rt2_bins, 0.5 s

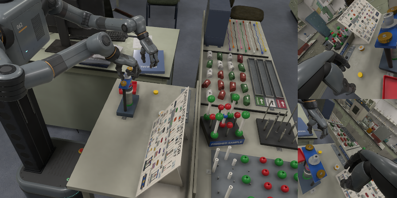R 565 -38 294, 1 2 -100, 87 49 2, 31, tips 17 23 124, 26 70 125, 6 70 124, -13 40 66. L 603 256 183, 0 0 -100, -82 57 0, 47, tips 17 -14 123, 26 -78 125, 6 -78 125, -13 -40 66. Base. Camera 815 -923 958, -13 74 -66, 98 18 2

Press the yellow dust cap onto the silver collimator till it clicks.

0 157 39 139 127 128 149 174 128 128 128 128 128 128 128 128 128 128 128 128 160 107 49 128 128 143 143 128 126 128 128 129 128 128 130 128 128 128 129 128 128 128
